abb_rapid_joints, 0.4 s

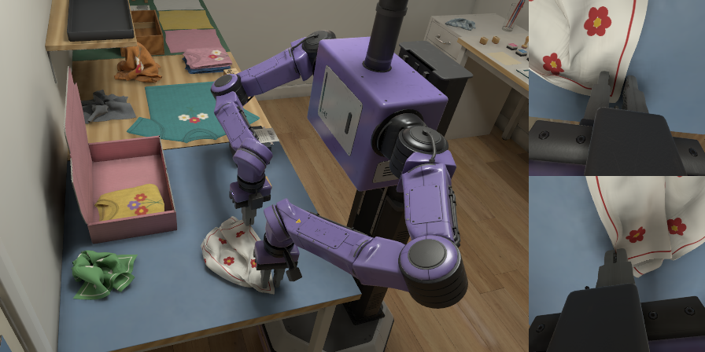R joints 63 14 96 106 -76 -117 33, 358 45 47, 0 0 -100, 100 10 0, 2. L joints 89 68 62 132 -90 -81 -5, 354 226 13, 5 0 -100, -99 12 -5, 20. Torso joints 729. Base. Camera 632 825 896, -28 -71 -64, -95 31 7
T_ROB_R: MoveAbsJ [62.8,14.3,95.6,106.1,-76.4,-117.4,33.0], vmax, fine, tool0;
T_ROB_R: g_MoveTo 2.1;
T_ROB_L: MoveAbsJ [89.5,67.5,61.7,132.2,-90.4,-80.6,-4.5], vmax, fine, tool0;
T_ROB_L: g_MoveTo 20.1;
Set_torso [729.0];
Set_base [0.0,0.0,0.0];

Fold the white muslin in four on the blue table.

T_ROB_R: MoveAbsJ [62.8,14.2,95.7,105.9,-76.4,-117.4,32.7], vmax, fine, tool0;
T_ROB_R: g_MoveTo 5.4;
T_ROB_L: MoveAbsJ [89.0,67.5,61.6,132.1,-93.3,-79.1,-3.9], vmax, fine, tool0;
T_ROB_L: g_MoveTo 11.0;
Set_base [0.1,0.0,0.0];
